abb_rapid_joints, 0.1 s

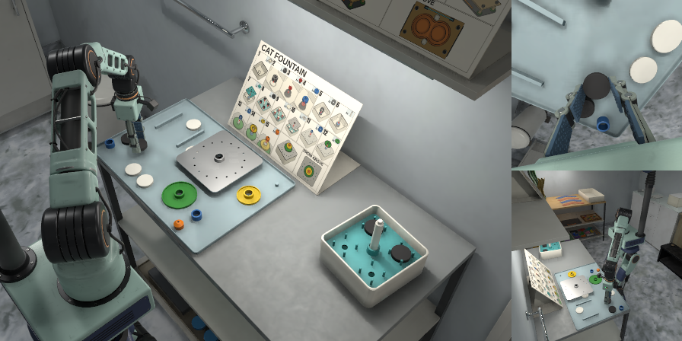R joints -57 63 -11 68 12 50 92, 422 486 47, 1 0 -100, -74 -67 -1, 47. Torso joints 416. Base. Camera -137 -694 1205, 46 52 -72, 74 -67 -1
MoveAbsJ [-57.2,62.6,-10.8,68.4,12.3,49.6,92.0], vmax, fine, tool0;
g_MoveTo 47.1;
Set_torso [416.2];
Set_base [0.0,0.0,0.0];

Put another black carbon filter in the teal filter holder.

MoveAbsJ [-55.2,56.9,-10.6,75.0,11.5,49.2,88.0], vmax, fine, tool0;
g_MoveTo 38.3;
